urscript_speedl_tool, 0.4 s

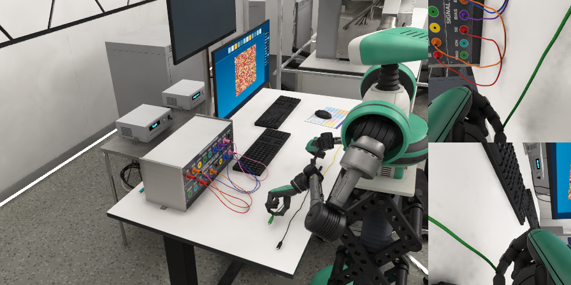R 435 991 1622, 45 80 41, -67 -1 74, 0, tips 18 39 107, 19 52 108, 7 44 65, -10 41 58, -21 40 53. L 165 991 1201, -38 72 -58, 83 0 -55, 0, tips 17 -39 107, 19 -52 108, 7 -44 66, -10 -42 59, -22 -41 53. Base. Camera 1031, -3 48 88, 100 6 0

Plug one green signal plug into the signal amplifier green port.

speedl(in_tool([0.081, 0.060, -0.146, -0.43, -0.08, -0.43]), a=5) # right
rq_move(255) # right
set_thumb([0.000, 0.000, 0.000]) # right
set_index([0.000, 0.000, 0.000]) # right
set_middle([0.000, 0.003, -0.002]) # right
set_ring([-0.001, 0.002, -0.004]) # right
set_little([0.000, 0.000, -0.002]) # right
speedl(in_tool([-0.057, -0.085, -0.029, 0.31, -0.08, 0.34]), a=5) # left
rq_move(255) # left
set_thumb([0.000, 0.000, 0.000]) # left
set_index([0.000, 0.000, 0.000]) # left
set_middle([0.000, 0.000, 0.000]) # left
set_ring([0.000, 0.000, 0.000]) # left
set_little([0.000, 0.000, 0.000]) # left
set_base([0.000, 0.000, 0.000])
